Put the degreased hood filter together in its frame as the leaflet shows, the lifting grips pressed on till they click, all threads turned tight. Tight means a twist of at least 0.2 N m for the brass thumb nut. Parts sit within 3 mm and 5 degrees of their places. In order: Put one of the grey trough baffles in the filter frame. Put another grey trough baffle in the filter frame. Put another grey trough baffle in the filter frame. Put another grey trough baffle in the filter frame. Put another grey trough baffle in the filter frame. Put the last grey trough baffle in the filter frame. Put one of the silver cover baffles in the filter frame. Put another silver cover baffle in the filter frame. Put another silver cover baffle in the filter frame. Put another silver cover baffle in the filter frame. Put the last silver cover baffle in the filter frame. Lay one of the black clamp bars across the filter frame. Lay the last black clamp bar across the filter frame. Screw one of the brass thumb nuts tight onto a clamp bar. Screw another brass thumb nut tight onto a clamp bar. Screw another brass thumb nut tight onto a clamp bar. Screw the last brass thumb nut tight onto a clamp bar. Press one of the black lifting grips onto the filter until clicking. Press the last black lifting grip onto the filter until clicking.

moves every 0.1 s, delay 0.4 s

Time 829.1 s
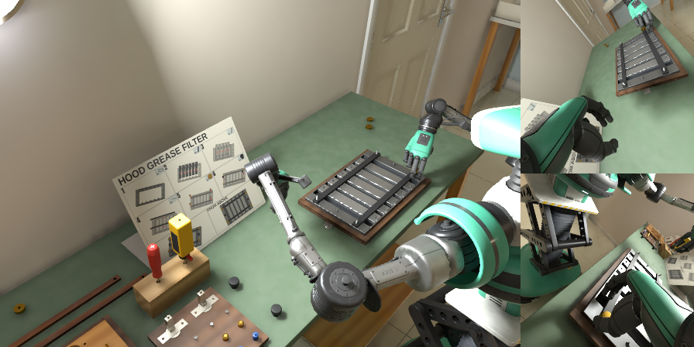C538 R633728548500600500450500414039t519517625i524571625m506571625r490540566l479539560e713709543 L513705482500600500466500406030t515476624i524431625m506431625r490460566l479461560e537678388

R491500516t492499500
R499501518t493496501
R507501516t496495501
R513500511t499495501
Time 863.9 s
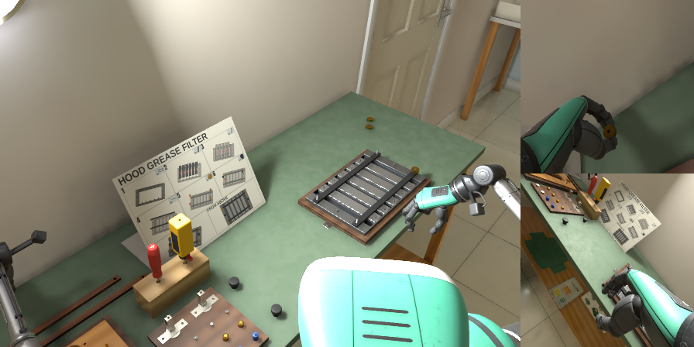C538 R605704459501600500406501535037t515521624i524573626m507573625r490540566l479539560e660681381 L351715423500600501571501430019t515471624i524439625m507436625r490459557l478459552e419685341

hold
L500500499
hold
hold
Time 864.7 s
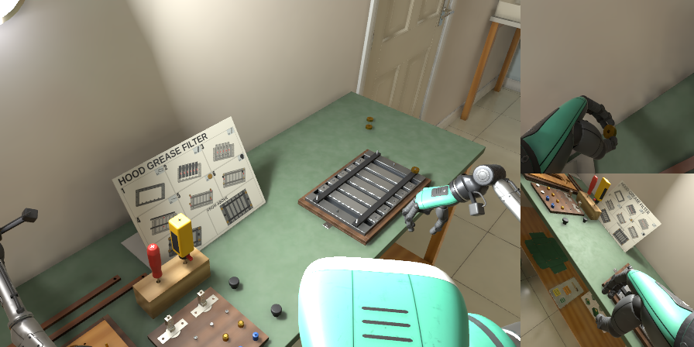C538 R605704459501600500406501535037t515521624i524573626m507573625r490540566l479539560e660681381 L351703423500600500571500430019t515471624i524439625m507436625r490458556l478458551e421678345

B503479511
B503473515
B504467518
B505461521
B506456524
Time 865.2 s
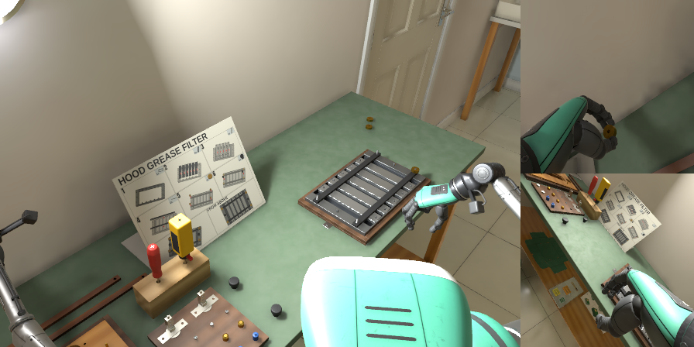C538 R606704461501600501406501534037t515521624i524573626m507573625r490540566l479539560e662681383 L351703422501600500572499431019t515471624i524439625m507436625r490458556l478458551e423678345

B506451527
B507446530
B508441533
B509437535
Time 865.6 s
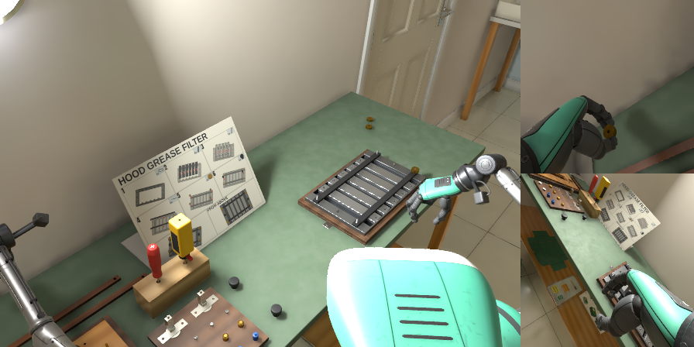C538 R611704469501600501405501530037t515521624i524573626m507573625r490540566l479539560e670681394 L359703418501600500575500434019t515471624i524439625m507436625r490458556l478458551e434678344

B510434536
B510431538
B511428540
B511426541
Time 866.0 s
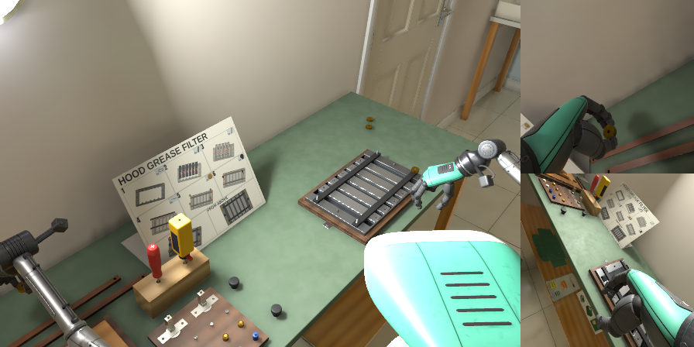C538 R617704484501600501402501522037t515521624i524573626m507573625r490540566l479539560e683681414 L370703411500600500580500441019t515471624i524439625m507436625r490458556l478458551e451678345

B511424541
B511423542
B512423543
B512423543
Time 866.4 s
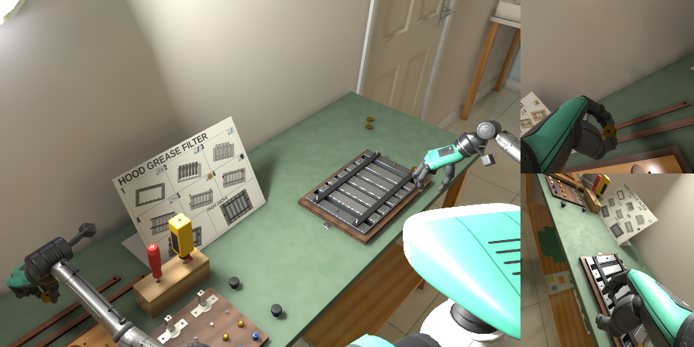C538 R624704503501600501401501511037t515521624i524573626m507573625r490540566l479539560e696681441 L386703405500600500586500450019t515471624i524439625m507436625r490458556l478458551e474678347

B511423542
B511424542
B511425541
B511427540
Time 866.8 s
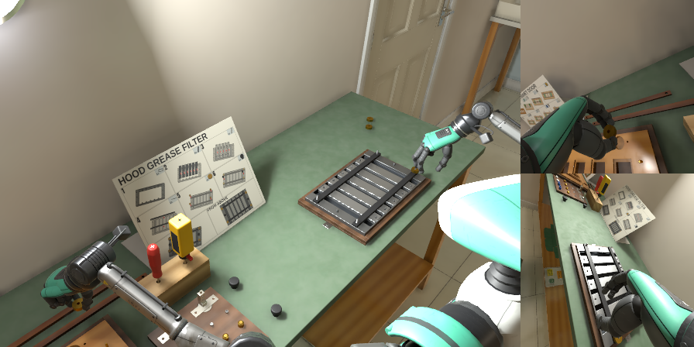C538 R630704526501600501400501499037t515521624i524573626m507573625r490540566l479539560e708681472 L405702400500600500592500460019t515471624i524439625m507436625r490458556l478458551e499678353

B510430539
B509433537
B509436535
B509440533
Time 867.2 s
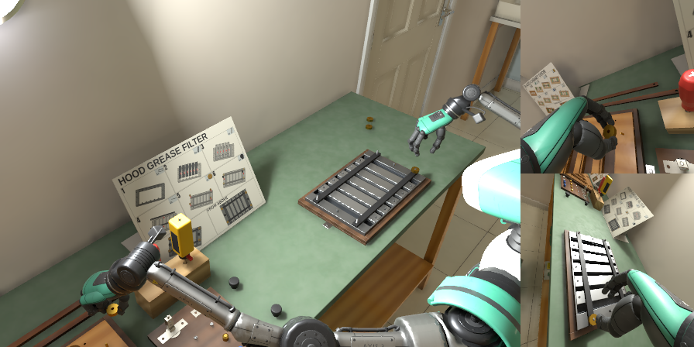C538 R632704549501600501401501487037t515521624i524573626m507573625r490540566l479539560e717681505 L424702397500600500596500471019t515471624i524439625m507436625r490458556l478458551e522678361

B508445531
B506449528
B506454525
B505460522
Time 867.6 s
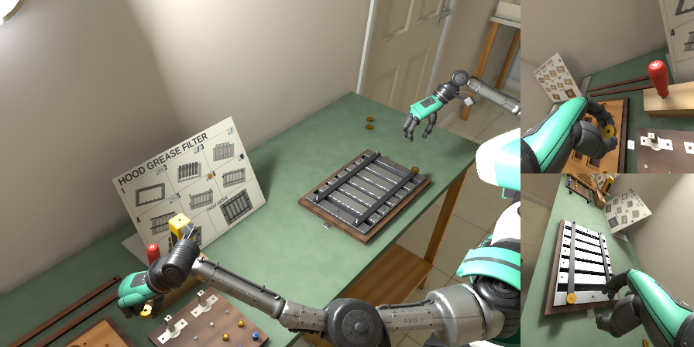C538 R632704569501600501403501477037t515521624i524573626m507573625r490540566l479539560e721681535 L441702397500600500598500481019t515471624i524439625m507436625r490458556l478458551e543678371

B505466519
B504471516
B503477513
B502483509
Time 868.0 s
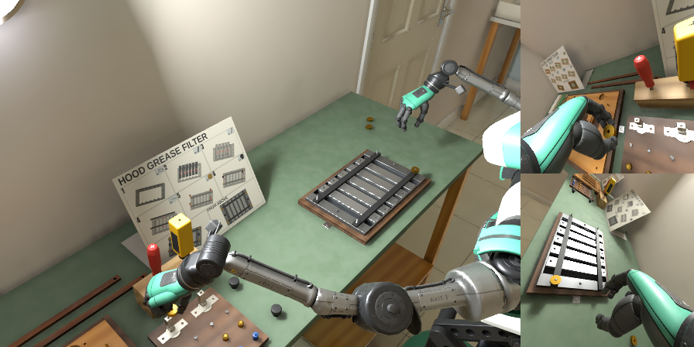C538 R630704585501600501405501469037t515521624i524573626m507573625r490540566l479539560e722681557 L454702398500600500599500490019t515471624i524439625m507436625r490458556l478458551e558678380

B501490506
hold
hold
hold
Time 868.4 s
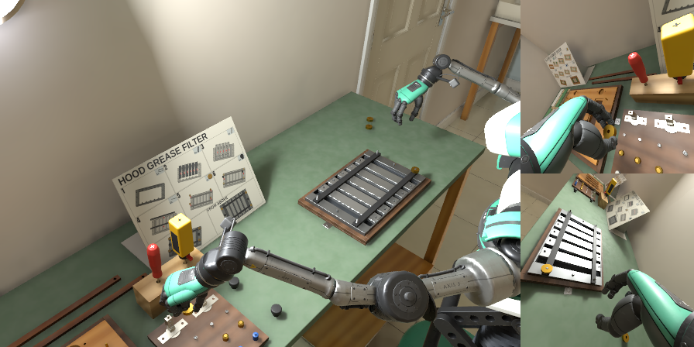C538 R628705594501600501406501465037t515521624i524573626m507573625r490540566l479539560e721681571 L461702399500600500600500494019t515471624i524439625m507436625r490458556l478458551e566678386

hold
hold
hold
hold
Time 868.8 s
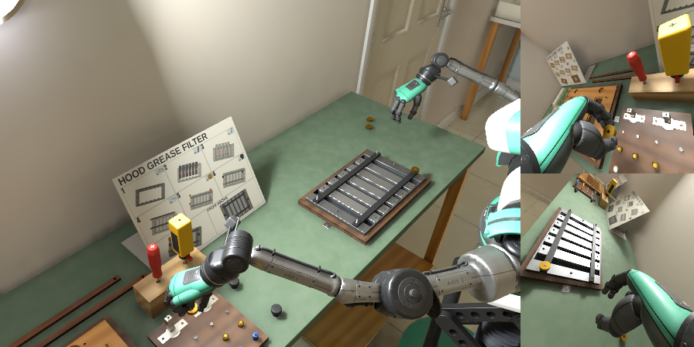C538 R628704596501600501407501464037t515521624i524573626m507573625r490540566l479539560e721681574 L463702398500600500600500495019t515471624i524439625m507436625r490458556l478458551e567678387

hold
L505500504
L512501510500501500500
L522503519
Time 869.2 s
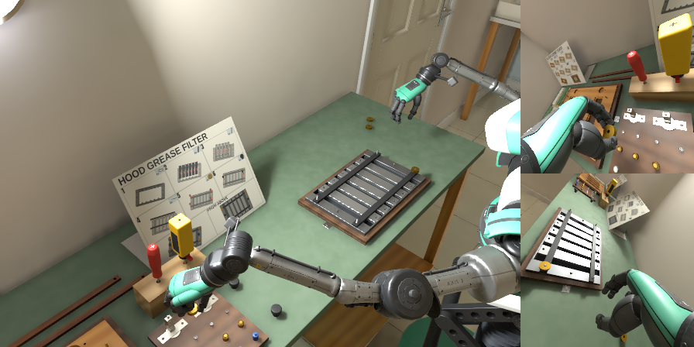C538 R628704596501600501407501464037t515521624i524573626m507573625r490540566l479539560e721681574 L463702398500600500600500495019t515471624i524439625m507436625r490458556l478458551e567678387

L532504527500502500500
L542506536
L548507541501503500500
L550508544501503499500
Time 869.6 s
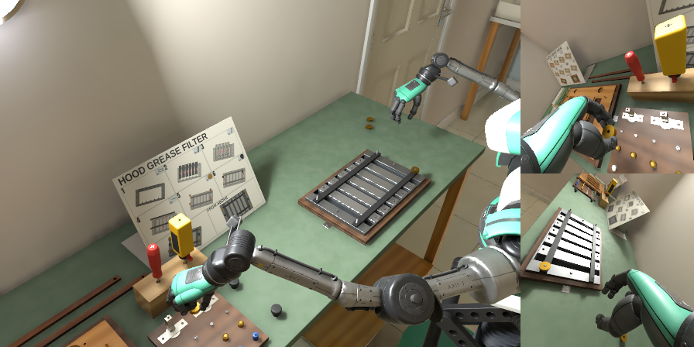C538 R628704596501600501407501464037t515521624i524573626m507573625r490540566l479539560e721681574 L465703400500600500600500495019t515471624i524439625m507436625r490458556l478458551e568680384

L551508544501503499500e512500482
L550508544501503499500
L551508544501503499500
L550508544500503499500
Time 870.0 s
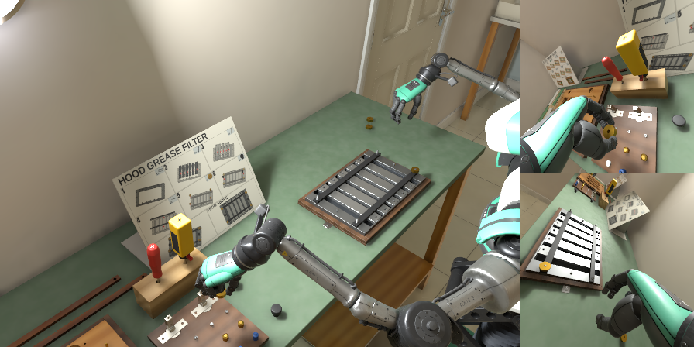C538 R628704596501600501407501464037t515521624i524573626m507573625r490540566l479539560e721681574 L480706413499600499600501492019t515471624i524439625m507436625r490458556l478458551e575686372

L550508544500503499500
L550508545500503499500
L551508545501503499500
L550508544501503499500e490507517
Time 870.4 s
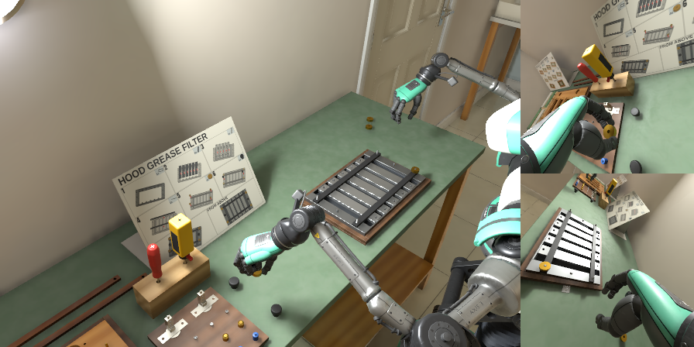C538 R628704596501600501407501464037t515521624i524573626m507573625r490540566l479539560e721681574 L501709431499600500599501488019t515471624i524439625m507436625r490458556l478458551e579686366

L550508544500503499500e487507522
L550508544500503499500
L550508544500503499500t502488497i499505499m499505498r500499499
L550508544500503499500
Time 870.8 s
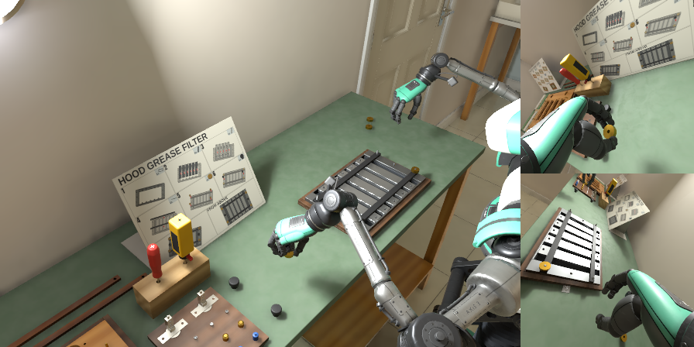C538 R628704596501600501407501464037t515521624i524573626m507573625r490540566l479539560e721681574 L521712448499600500599501485019t515471624i524439625m507436625r490458556l478458551e578689368

L550508543500503499500
L551508543500503499500e487507547
L550508543501503500500e487492546
L545508540e488481543
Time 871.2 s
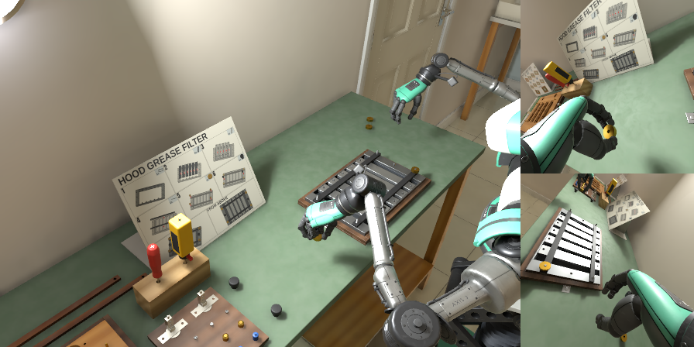C538 R628704596501600501407501464037t515521624i524573626m507573625r490540566l479539560e721681574 L541716466500600500598500481019t515471624i524439625m506436625r490458556l478458551e572693379

L538508533500502500500t500489497i499506498e491477538
L526508522500502499500e496483526
L514509512e498491513
L506506504
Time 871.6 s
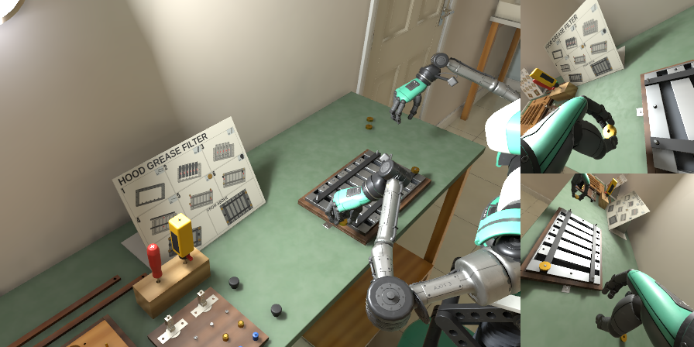C538 R628704596501600501407501464037t515521624i524573626m507573625r490540566l479539560e721681574 L562719483500600500597500477018t516471624i524439626m506436625r490457556l478458551e567696397

hold
hold
hold
hold
